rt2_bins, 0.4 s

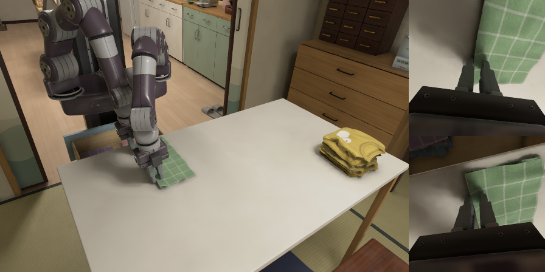R 348 -29 803, -1 12 -99, 0 99 12, 16. L 524 -28 802, 0 12 -99, -1 99 12, 16. Base. Camera 1170 -279 1420, -69 46 -56, 53 85 4

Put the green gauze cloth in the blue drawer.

0 128 117 129 118 127 128 203 128 117 129 119 127 128 203 128 128 128
